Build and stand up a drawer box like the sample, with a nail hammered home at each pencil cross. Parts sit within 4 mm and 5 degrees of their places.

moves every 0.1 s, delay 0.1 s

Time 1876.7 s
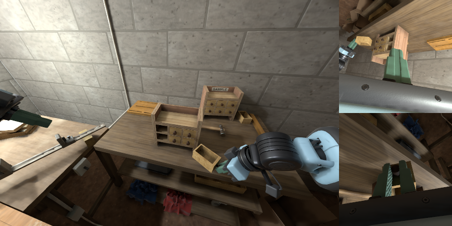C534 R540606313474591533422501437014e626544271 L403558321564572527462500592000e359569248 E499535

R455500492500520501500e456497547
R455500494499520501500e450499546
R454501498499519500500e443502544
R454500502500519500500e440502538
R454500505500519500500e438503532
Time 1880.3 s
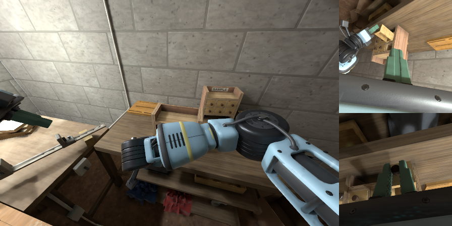C534 R480611329512584553403500522014e549549303 L403559321564572527462500592000e359569248 E499535

R500500502
R500501501
R501500501
R501498501498500501500e502495500
R500496501496500501500
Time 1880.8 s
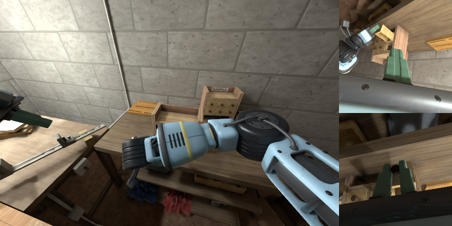C534 R481611329512584552403500522014e550549303 L403559321564572527462500592000e359569248 E499535

R500496501496500501500
R500496501496500501500
R500495501495500501500
R500495501495500501500
R500496502496500501500
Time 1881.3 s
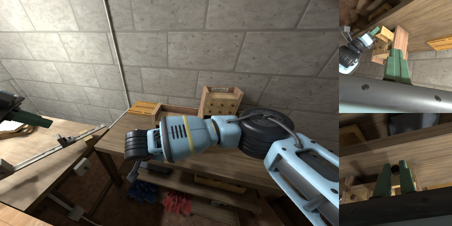C534 R481608330510589544402500522014e551548304 L403559321564572527462500592000e359569248 E499535

R501497503497500501500
R501498504
R501499504
hold
hold
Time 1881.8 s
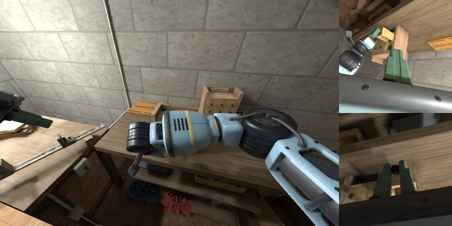C534 R481608332509591541402500522014e552548304 L403559321564572527462500592000e359569248 E499535

R500500500500500500508
R501500502
R501500504
R501500505
R501500505
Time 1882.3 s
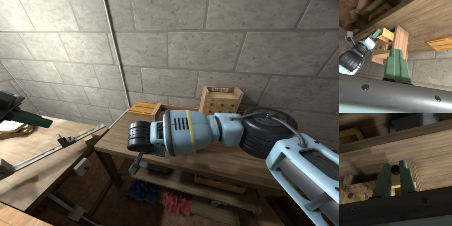C534 R481608333509591541402500522015e552548304 L403559321564572527462500592000e359569248 E499535

R501500505
R501500505
R501500506
R502500506
R502500505
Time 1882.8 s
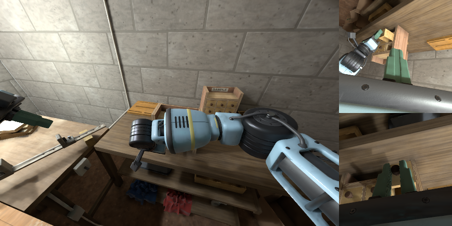C534 R482608336509591541402500522015e553548304 L403559321564572527462500592000e359569248 E499535

R501500505
R501500505
R501500505
R501499506
R501499506
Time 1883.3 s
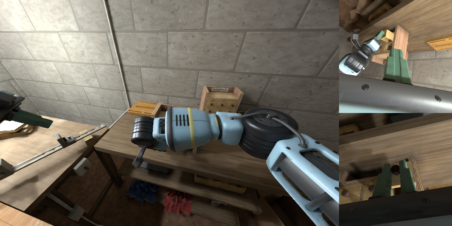C534 R483608338509591541402500522015e553549304 L403559321564572527462500592000e359569248 E499535

R501500505
R501500505
R502500505
R501500505
R501500504
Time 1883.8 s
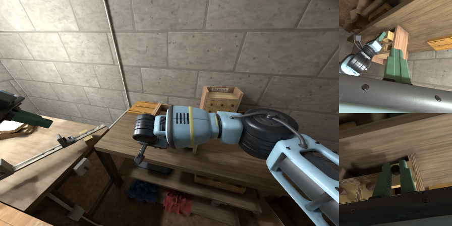C534 R483608341509591541402500522015e553549304 L403559321564572527462500592000e359569248 E499535

hold
hold
hold
R500500502
R501500504
R501500505
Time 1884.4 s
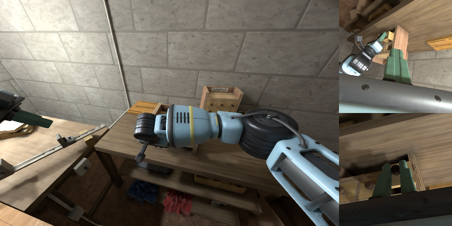C534 R483608343509591541402500522015e553549304 L403559321564572527462500592000e359569248 E499535

R501500506
R501500505
R501500505
R502500506
R502500506
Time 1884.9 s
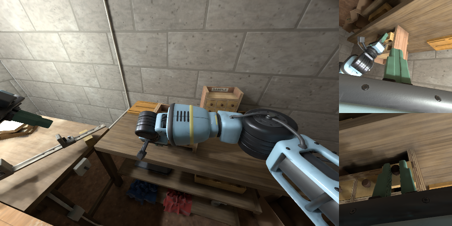C534 R484608346509591541402500522015e553549304 L403559321564572527462500592000e359569248 E499535

R501500505e500496500
R501500505
R501500506
R501500506
R501500505
